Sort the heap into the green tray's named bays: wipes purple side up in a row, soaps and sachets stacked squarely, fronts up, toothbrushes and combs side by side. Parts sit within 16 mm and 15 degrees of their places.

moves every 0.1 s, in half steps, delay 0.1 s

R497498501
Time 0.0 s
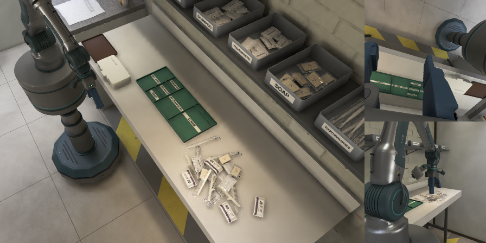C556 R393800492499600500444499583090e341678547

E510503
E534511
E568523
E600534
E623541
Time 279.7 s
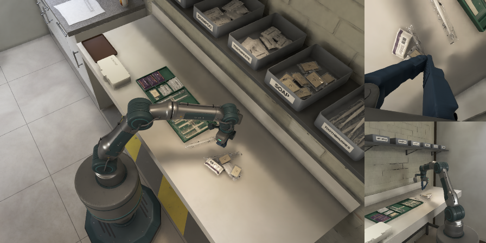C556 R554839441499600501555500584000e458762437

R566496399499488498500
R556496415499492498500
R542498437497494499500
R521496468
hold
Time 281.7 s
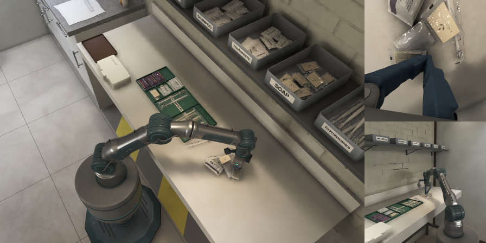C556 R572860423500600500550500587000e478778430

R474492480500524500500
R474494479500526500500
R476496480500526500500
R476496483500524500500
R484498490500514500500
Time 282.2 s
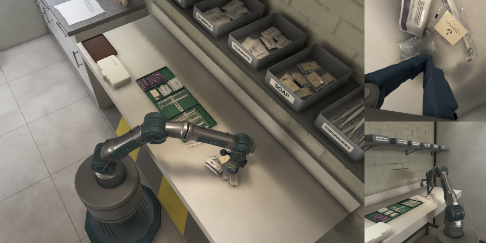C556 R566859418500600500568500573000e473773427

hold
hold
hold
hold
hold
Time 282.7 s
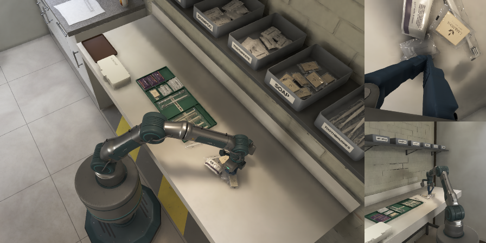C556 R565859417500600500571500571000e472772427

R497498503
hold
R497498503
hold
hold
R499480504
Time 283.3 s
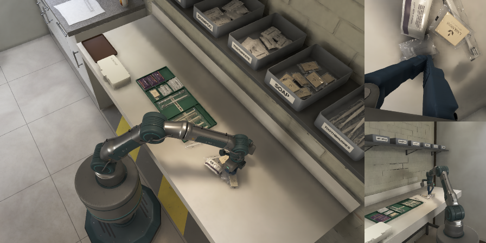C556 R565859417500600500571500571000e472772427

R497458503500502500500
R484428496500512500500
R469412486500524500500
R461414480500528500500
R463434482500526500500
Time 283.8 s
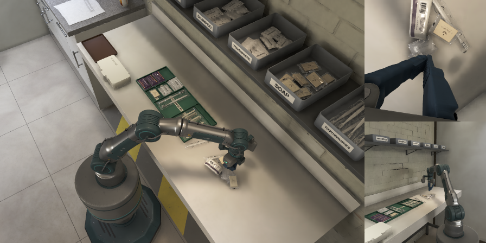C556 R561844416501600500578499562000e468769427

R477464487499516502500
R490486498
hold
R499498502500500500500
R494500498501504498500
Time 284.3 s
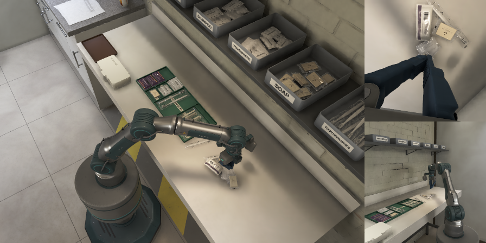C556 R558838414500600500584500554000e463766426

R480522490501518498500
R467544481502534497500
R458560476502544497500
R459564475502542496500
R472558485501530496500
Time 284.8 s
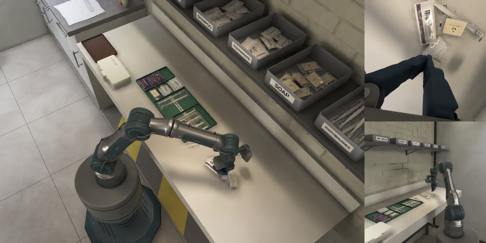C556 R551849410502600501595498532000e459763425

R485550493501516498500
R494544499
R496540499
R496522499
R498506502
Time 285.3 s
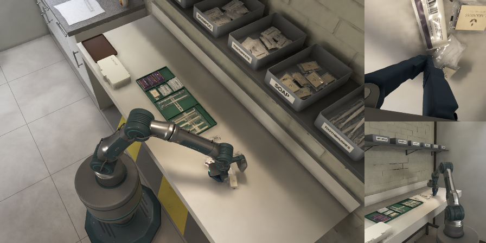C556 R548861408503600501598497522000e458763424

R498500502
hold
R495500497
R482500481
R465500465
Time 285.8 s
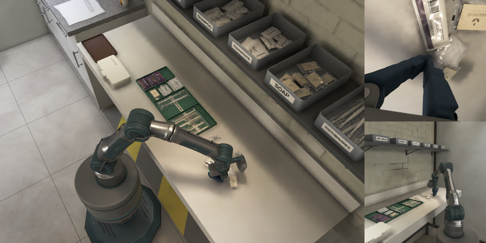C556 R548862408503600501598496522000e458763424

R451498454
R444498450
R447500455
R453500465
R466500478
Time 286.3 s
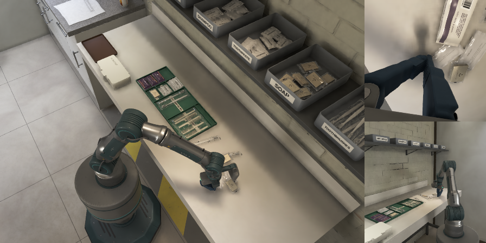C556 R538862397504600501597496522000e451759421

hold
hold
hold
R494480499497500503500
R495458503499500506500
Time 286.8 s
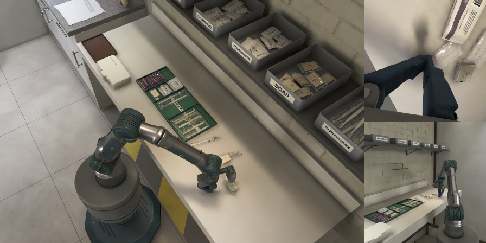C556 R535861395504600501597496522000e449758420

R504426517499500504500
R514408530499500504500
R517410535
R514428530
R506460518
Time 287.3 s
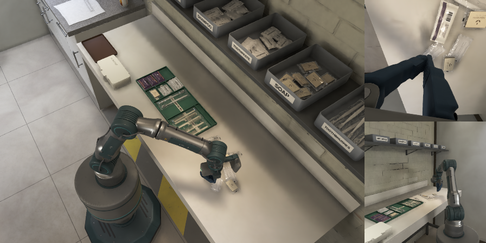C556 R538843401500600500598500522000e447757423

hold
hold
hold
R496496501
hold
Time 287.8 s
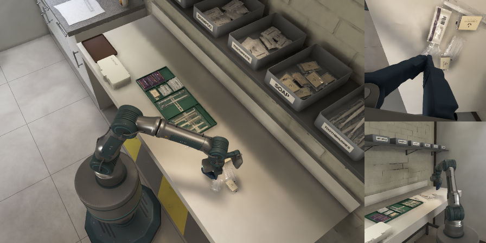C556 R539840402500600500598500522000e447757424

hold
hold
R508514500500522500500
R521534499500546498500
R533552499501562496500
R534556498500566494500
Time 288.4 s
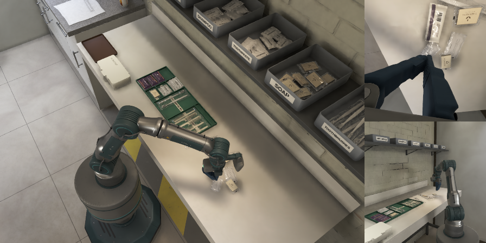C556 R541843402501600500600499506000e449758424

R524556499500552496500
R514552500500532498500
R504548501
R500544500499504498500
R496526501499500498500
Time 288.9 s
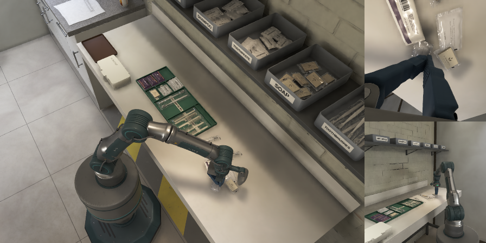C556 R547858401502600499595497468000e457762422

hold
hold
R498498501
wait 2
R498500501
R500500500
hold
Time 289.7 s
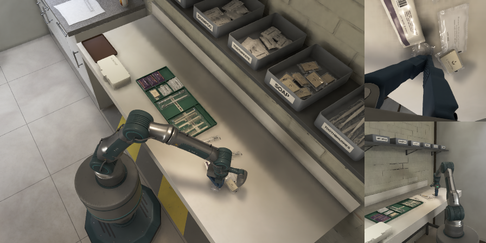C556 R547861402503600499595497468000e457762422

hold
hold
R478500478500480500500
R459500459500458500500
R448500454500446500500
R449500465498442500500
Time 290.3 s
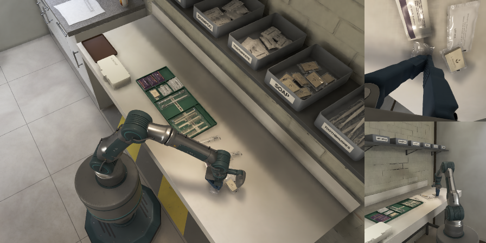C556 R544861398504600500598496482000e455761421

R449500470498440500500
R449500475498440502500
R440500469500442502500
R433500465500446502540
R427500461499458502540
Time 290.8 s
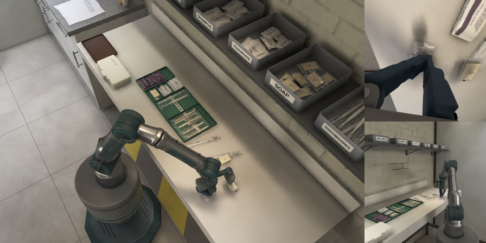C556 R532861390504600501594495534000e447758419

R431500463498472504540
R453500474498486503540
R477500488498494503519
hold
hold
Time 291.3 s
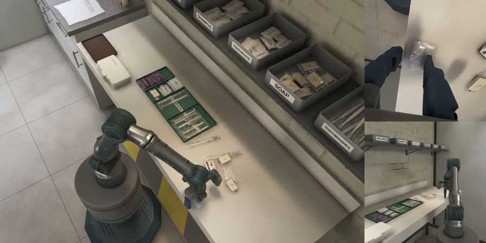C556 R521861384504600502584495554051e440755418

hold
hold
R485502493510500485500
R479502489522500466500
R472502484528500456500
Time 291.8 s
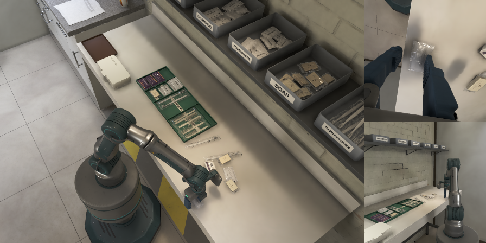C556 R520861384507600505584491554051e438754418

R475502486532500451500
R480502487534500448500
R480502487534500444500
R482502488538500439500
R483502489540500435500
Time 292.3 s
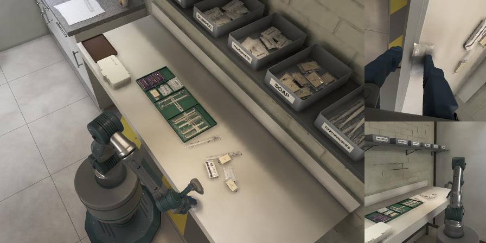C556 R515862380548581532569442544051e428752413

R487502487534500444500
R489502491526500457460
R493502496514500475460
R496502500505500492460
R497502501501500498472
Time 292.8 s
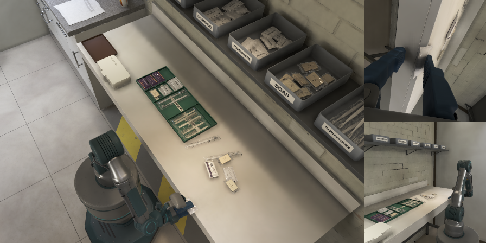C556 R512861378576543549536410523035e431759396

hold
hold
hold
R497502501499500502497
hold
